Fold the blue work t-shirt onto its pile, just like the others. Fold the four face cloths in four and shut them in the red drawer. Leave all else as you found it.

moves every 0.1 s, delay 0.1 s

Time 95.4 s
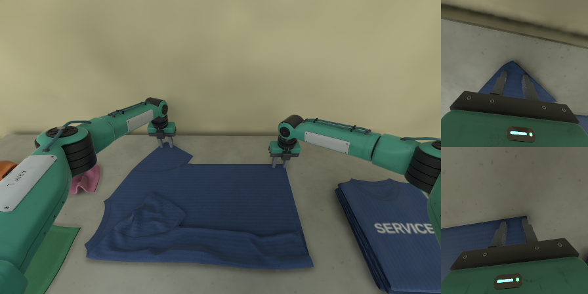C546 R564668380500600500600500498035e618584309 L437669411500600500600500498035e412585325 E500546

R499503499500500500497 L499503498500500500497
R500503499500500500509 L499503498
hold
hold
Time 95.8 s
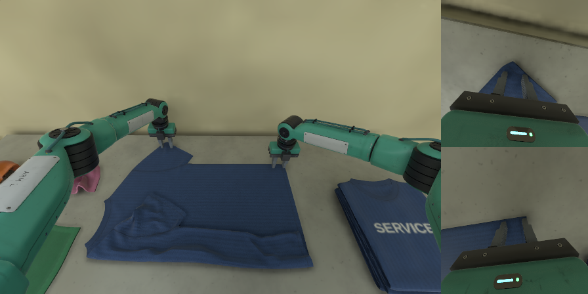C546 R563669381500600500600500498034e617585310 L437669411500600501600500498032e413586325 E500546

hold
R500502499
L499503498500500500503
hold
R499502499500500500494 L499502498500500500493
hold
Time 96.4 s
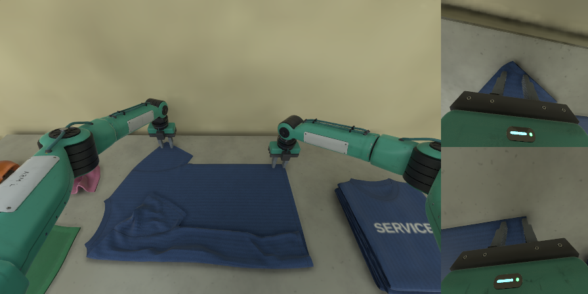C546 R563669381500600500600500498028e617585310 L437669411500600501600500498028e413586325 E500546

hold
L499503498
R498502499500500500495 L500503498500500500495
R497502499 L500502498
R497502499500500500494 L500502498500500500494
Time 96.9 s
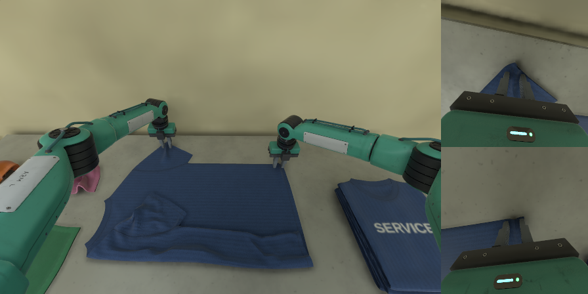C546 R563669381500600500600500498023e617585310 L437669412500600501600500498023e413586325 E500546

R496502499
R496502499500500500494 L500503498500500500494
R496502499
R496502498500500500496 L500502498499500501496
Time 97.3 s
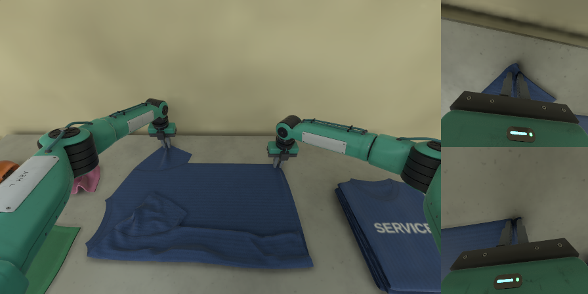C546 R562669381500600500600500498011e616585310 L437669412500600501600500499011e413586325 E500546

R496503498
R497502499500500501495 L500503498500500500495
R498502499
hold
